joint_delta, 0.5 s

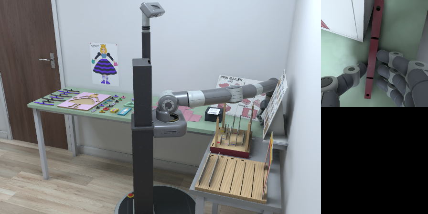R joints 8 83 79 47 -110 105 29, 778 201 24, 0 1 -100, 91 -41 -1, 21, tips 0 -28 176, 30 13 178, 0 16 178, -30 16 178. Torso joints 645. Base. Camera -142 -1660 858, 9 93 -35, 100 -9 0

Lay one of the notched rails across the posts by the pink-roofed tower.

R501501499503497495504489t500502499i500498499m500491500r500493500
